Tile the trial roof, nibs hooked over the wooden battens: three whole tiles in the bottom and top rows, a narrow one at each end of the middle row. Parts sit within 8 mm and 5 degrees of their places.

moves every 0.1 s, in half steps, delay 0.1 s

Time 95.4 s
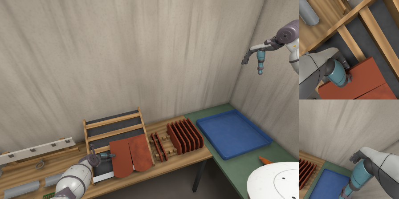C538 R651606459500600500487500599119t521486652i530630654m506630655e711622363 L415759410574547548562425477006t519455651i526429655m504429656e408663275

L499514510497494509500i497500499m500500499
L506510503496492513500t500502500m500501499
L513504496496490516500i499502499m500501499
L514504491494490517500t500503500i499501499m500499499
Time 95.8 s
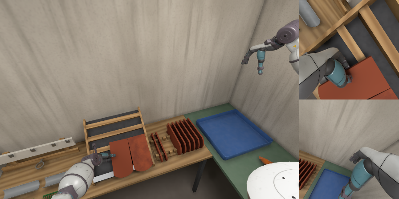C538 R651606459500600500487500599119t521486652i530630654m506630655e711622363 L415763412570553549567429481011t519457651i525424656m503425657e408664277

L510508490494490517500t501508501i501496499m501494499
L489506486496490516500t502513501i503492498m502489498
L466500480496492516500t503514502m502491498
L462482476494490517500t502506501i505496498m501497498
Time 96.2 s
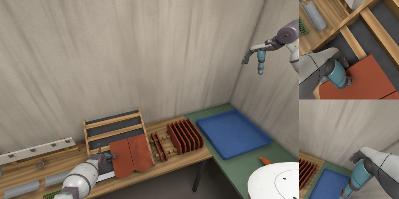C538 R652606459500600500487500599119t521486652i530630654m506630655e711622363 L415764410559562552576436488025t520464652i525419655m504420656e408663276

L476464473494490517500t501499500i504500500m501501499
L500450472494488520500t500495500i502502501m500502500
L521444476494490520500
L551444486496494513500
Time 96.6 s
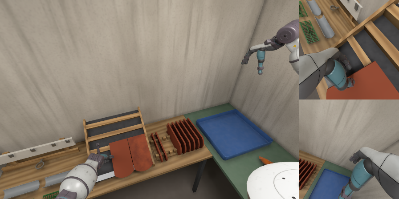C538 R651606459500600500487500599119t521486652i530630654m506630655e711622363 L409758405547570553584446496032t522469653i530416654m506416654e408660269

L578450501494498506500i500501500
L593456522489498503500t500499500e500492537
L602462542483498503500e503492576
L604464554477498506500e509492605
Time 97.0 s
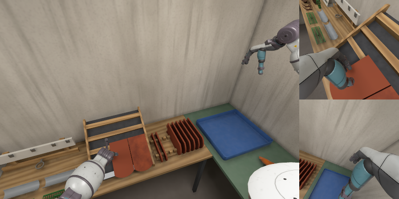C538 R651606459500600500487500599119t521486652i530630654m506630655e711622363 L423748404540576552588452502029t521467653i530417654m505417654e408659269

L605468559475498509500e516492623
L605468561475498509500e525488634
L606472560473498507500e533486637
L605468561473498507500e545482640
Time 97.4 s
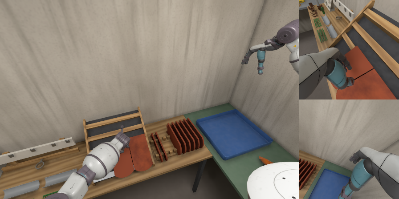C538 R651606459500600500487500599119t521486652i530630654m506630655e711622363 L443741415534585540590458511029t522466653i530417654m505417654e410657293

L604468560473496507500e555478641
L605470559473496507500e565480640
L605472559473498507500e574482635
L605472561476498507500e580480627
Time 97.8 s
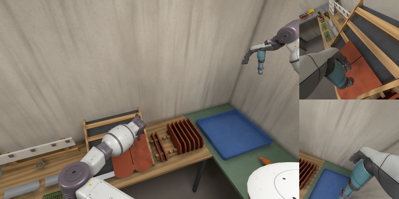C538 R651606459500600500487500599119t521486652i530630654m506630655e711623363 L464735427529593524592466521029t522466653i530417654m505417654e421653321

L605478559480498506500e587484620
L605486556483498506500e588492607
L605486556487498504500e590494597
L605498550492500503500e590500586
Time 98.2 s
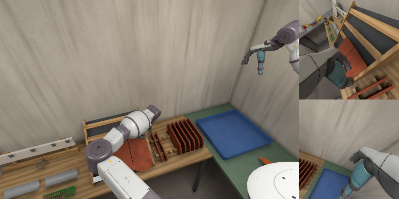C538 R651606459500600500487500599119t521486652i530630654m506630655e711622363 L486730439524596511593474527029t522466653i530417654m505417654e439650346

L605508547494500503500e587508574
L605504547e585508567
L605510545e585510562
L605516545e588514556
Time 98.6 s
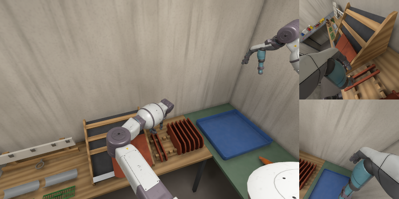C538 R651605459500600500487500599119t521486652i530630654m506630655e711622363 L508730449522597506593477529029t522466653i530417654m505417654e458651363

L601518546e589516552
L591534539e584524543
L577556531e575536535
L555574521e558542524
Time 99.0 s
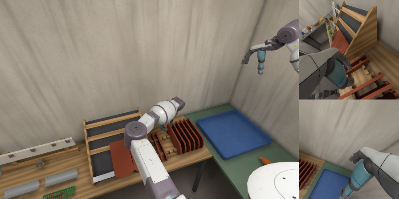C538 R651606459500600500487500599119t521486652i530630654m506630655e711622363 L529735458522597506593477529029t522466653i530417654m505417654e476655374

L534584514e543546514
L516580504e524544507
L506564500e511534503
L500548500
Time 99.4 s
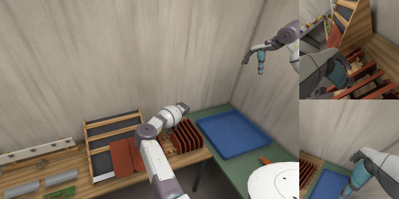C538 R651606459500600500487500599119t521486652i530630654m506630655e711622363 L538752462522597506593478529029t522466653i530417654m505417654e487664378

L499540499
L500522500
hold
hold
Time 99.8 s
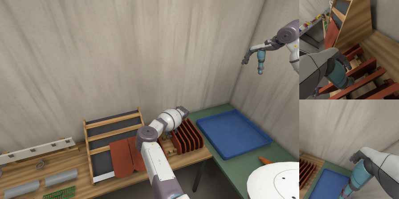C538 R651606459500600500487500599119t521486652i530630654m506630655e711622363 L538760462522597506593477528029t522466653i530417654m505417654e488669378

hold
hold
hold
L499500501
L499502501
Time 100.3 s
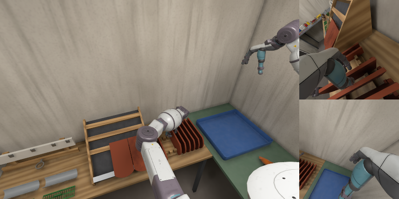C538 R651606459500600500487500599119t521486652i530630654m506630655e711622363 L538760462522597507593477528029t522466653i530417654m505417654e488669378

hold
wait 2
Lt500499500i500501500m500501500
Lt500496500i500504500m500505500
Li500504500
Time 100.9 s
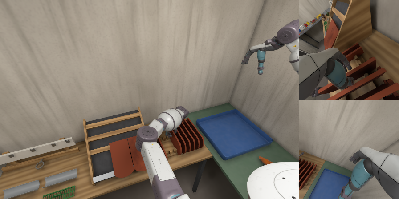C538 R651606459500600500487500599119t521486652i530630654m506630655e711622363 L538760462522597507593477528028t522466653i530418654m505418654e488669378

Lt500496500i500504500m500505500
Lt500496500i500504500m500505500
Li500504500m500505500
Lt500501500i500505500m500505500
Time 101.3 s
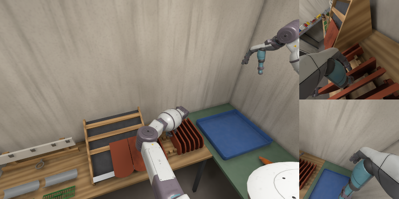C538 R651606459500600500487500599119t521486652i530630654m506630655e711622363 L538760462522597506593477528017t522461653i530423655m505424654e488669378

Li500505500m500505500
Li500505500m500505500
Li500505500m500505500
Li500505500m501500500
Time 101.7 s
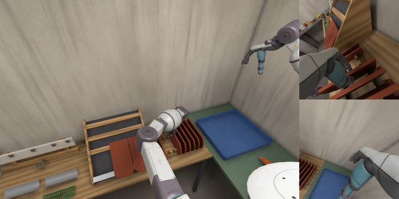C538 R651606459500600500487500599119t521486652i530630654m506630655e711622363 L538760462522597506593477529013t522463653i530429655m505430655e488669378

Li500505500
Lt500494499i500503499m500503499
Lt501482495i499509496m500507497
L500500500t502472491i499515493m500510496
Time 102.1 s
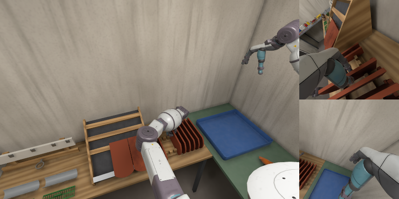C538 R651606459500600500487500599119t521486652i530630654m506630655e711622363 L538760462522597506593477529010t522462653i530432655m506432654e488669378

Lt503471490i499518492m501510496
L501496499t503471490m501511496
L503482494504500501500i500518492m501511495
L504462490511500503500
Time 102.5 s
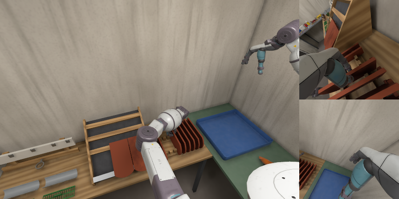C538 R651606459500600500487500599119t521486652i530630654m506630655e711622363 L538760462522597506593477528007t522460653i529433654m506432655e488669378

L504438487517500503500
L501422484518500501500e460450486
L498410482517500497500e455446483
L494406480516502496500e448448479
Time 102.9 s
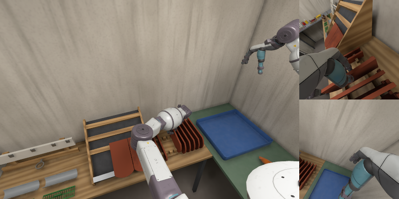C538 R651605459500600500487500599119t521486652i530630654m506630655e711622363 L538748460519596518594477526007t522460653i532433654m506432655e482662376

L490408482516502493500e446454475
L486410480514502491500e442456471
L476412470515504490500e428460459
L461428454517504489500e412470447
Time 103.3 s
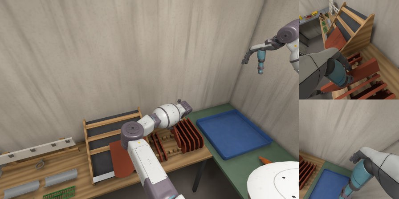C538 R651605459500600500487500599119t521486652i530630654m506630655e711622363 L536729456524593529593470521007t521460653i532434654m506431655e470652371

L442452437518504487500e395482427
L427472426518506487500e386494410
L419492417518506487500e383508399
L419502414518506487500e388514389
